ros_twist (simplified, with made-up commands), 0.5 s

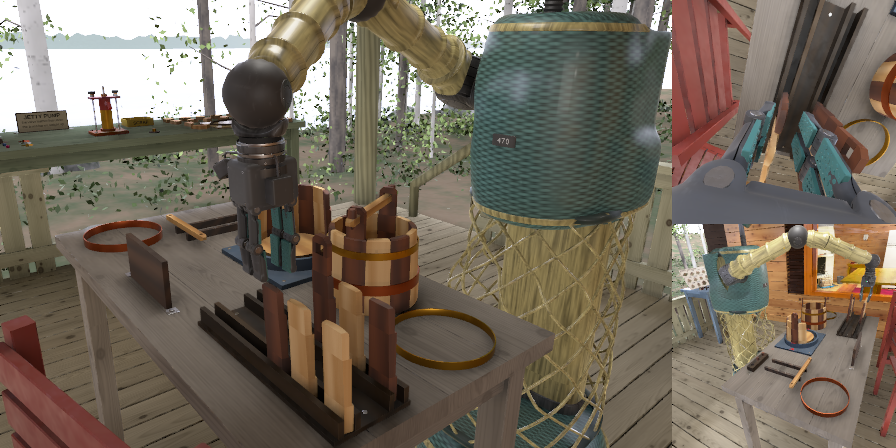R 929 92 977, -3 1 -100, -100 4 4, 34. Base. Camera 1326 687 1271, -63 -71 -32, -75 66 1

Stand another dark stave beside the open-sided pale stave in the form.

twist: {linear: {x: 0.002, y: 0.000, z: -0.037}, angular: {x: 0.00, y: 0.00, z: 0.00}}
gripper: {position: 0.034}
cmd_vel: {linear: {x: 0.000, y: 0.000}, angular: {z: 0.000}}
